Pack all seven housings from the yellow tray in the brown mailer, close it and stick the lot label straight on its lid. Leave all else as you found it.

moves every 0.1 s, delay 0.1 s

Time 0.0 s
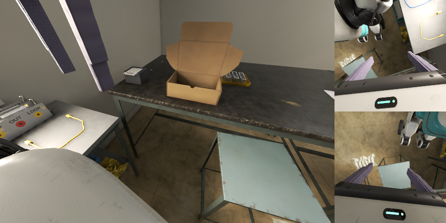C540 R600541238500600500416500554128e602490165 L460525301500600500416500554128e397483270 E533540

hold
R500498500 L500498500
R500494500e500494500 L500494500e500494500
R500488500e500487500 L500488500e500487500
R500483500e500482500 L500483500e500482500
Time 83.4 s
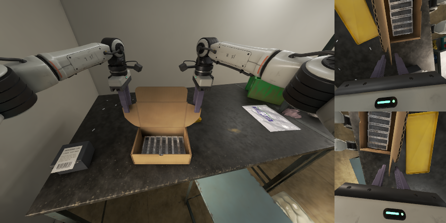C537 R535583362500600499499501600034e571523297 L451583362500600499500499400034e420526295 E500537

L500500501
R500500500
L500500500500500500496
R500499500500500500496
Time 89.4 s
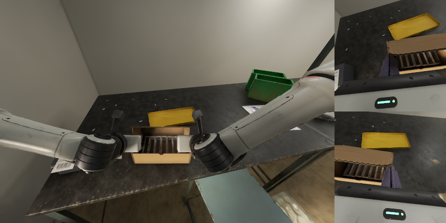C537 R524601332500569572600500500004e582507288 L463601332499569572600500501002e394527282 E500537

hold
hold
R501498499
R502488490500499500500e503488492
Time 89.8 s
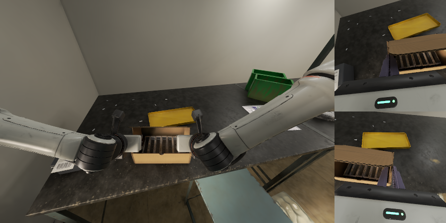C537 R524600332500570572600500500016e583506288 L463601332499569572600500501002e394527282 E500537

R505478481499496499500
R517477488494488497500
R529482500490480496500
R530488508489479498500e556490451
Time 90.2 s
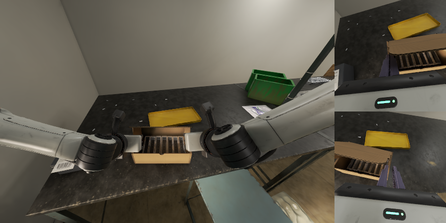C537 R531592328491575565598497518016e599499275 L463601332499569572600500501002e394527282 E500537

R524492510489481500500e534490459
R517495514489483502500e523498473
R508500522488486506500e522519494
R502505529486489510500e521540512
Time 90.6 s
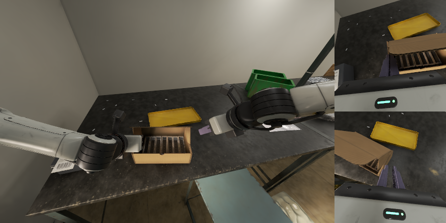C537 R538589335473584547591506541016e612500264 L463601332499569572600500501002e394527282 E500537

R499509533484490513500e516551522
R498509534483490514500e504550528
R497508533484490514500e490541532
R495506530486491513500
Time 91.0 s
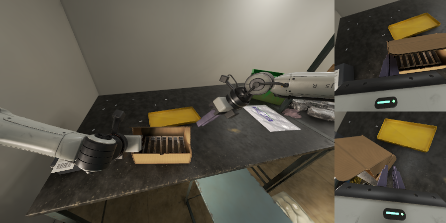C537 R538593349451585520580535548016e614520276 L463600332499569572600500501002e394527282 E500537

R495505528488492512500
R487504525490494511540
R465505519493496508540
R445505513496498504540
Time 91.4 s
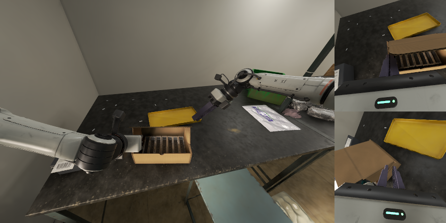C537 R526596359436577499567556548031e600532289 L463600332499569572600500501002e394527282 E500537

R437505508499499501540
R436505505500501500540
R436505503501501500540
R443508501501500500540e462501511
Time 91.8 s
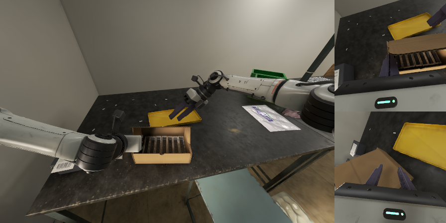C537 R498598361436577498567557548066e582535297 L463600332499569572600501501002e394527282 E500537

R460517497501501500540
R478523495500501500533
R493522495
R499516497 L499501500499500499514
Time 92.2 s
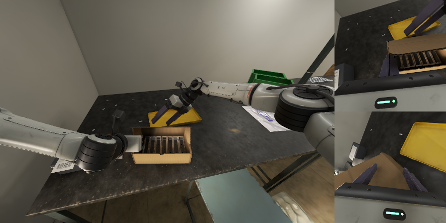C537 R490605359436577499567557548096e574538299 L463601332499569572600500501002e394527282 E500537

R501509497
hold
L500500501500500500500
L500495496499500500500
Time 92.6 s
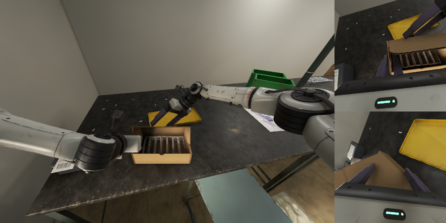C537 R490608358436577499567557548110e575539299 L463601332500570572600500500016e393527281 E500537

L500485485495499500500
L495478479491502498500e485479480
L486480484490509492500e457486452
L478485490490514487500
